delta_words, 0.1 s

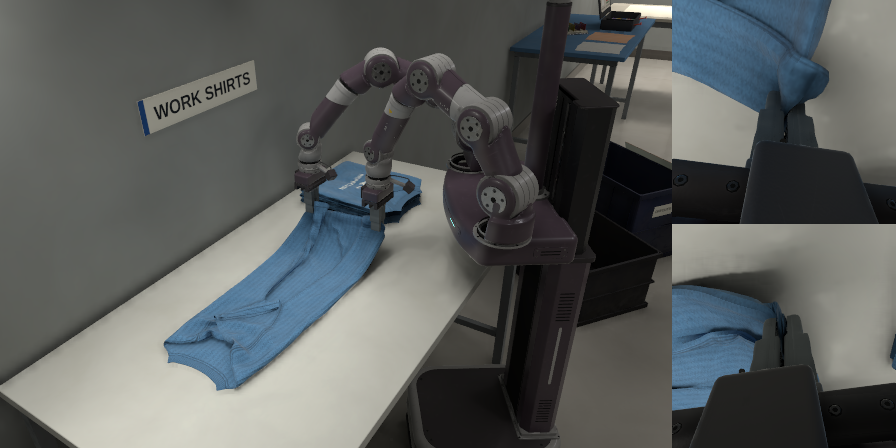R -103 801 1481, -2 100 -3, 56 3 83, 7. L 86 803 1365, -2 100 -3, 55 3 84, 7. Base. Camera 904, -2 50 86, 100 4 0

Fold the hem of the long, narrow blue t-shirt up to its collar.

R left 3 up 12 near 4 tipaway 1 tipright 1 close 1 L left 4 up 11 near 5 tipaway 1 tipright 1 close 1 B500500500
